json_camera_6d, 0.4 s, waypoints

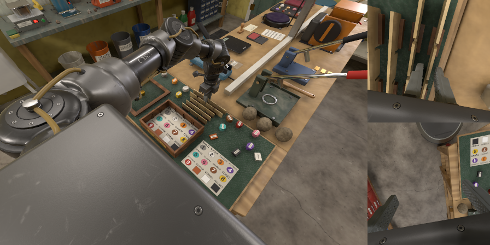R 340 157 215, 0 57 82, -74 -55 38, 110. L 130 -131 872, 0 57 82, 71 -58 41, 20. Base. Head 42 55. Camera 681, 0 -57 -82
{"right": {"position": [0.340, 0.157, 0.215], "rotation": [-0.670, 0.612, -0.421, -0.743, -0.552, 0.379], "gripper": 0.110}, "left": {"position": [0.130, -0.131, 0.872], "rotation": [-0.708, -0.580, 0.403, 0.706, -0.580, 0.407], "gripper": 0.020}, "base": [0.000, 0.000, 0.000], "head": [0.733, 0.965]}

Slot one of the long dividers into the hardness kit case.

{"right": {"position": [0.340, 0.157, 0.215], "rotation": [-0.670, 0.611, -0.422, -0.743, -0.552, 0.379], "gripper": 0.110}, "left": {"position": [0.130, -0.129, 0.875], "rotation": [-0.714, -0.575, 0.399, 0.700, -0.585, 0.409], "gripper": 0.000}, "base": [0.000, 0.000, -0.001], "head": [0.733, 0.964]}
